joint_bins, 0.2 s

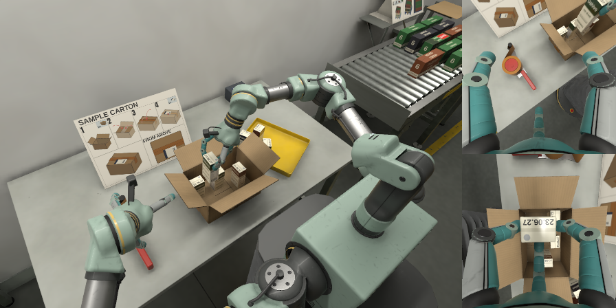R joints 104 18 -95 93 -93 76 -95, 497 64 272, 3 42 -91, 85 -49 -20, 40, tips 0 -37 146, 30 17 146, -11 6 144. L joints 74 91 -46 127 -100 85 -81, 401 358 345, 52 -37 -77, -19 -93 32, 142, tips 0 82 147, 71 -41 147, -71 -41 147. Torso joints 358. Base. Camera -22 440 1015, 51 -44 -74, -60 -80 6

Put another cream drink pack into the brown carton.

126 124 128 129 126 125 132 45 128 128 128 128 128 128 128 128 128 128 128 128 128 128 128 128 255 128 128 128 128 128 128 128 128 128 128 128 128 128
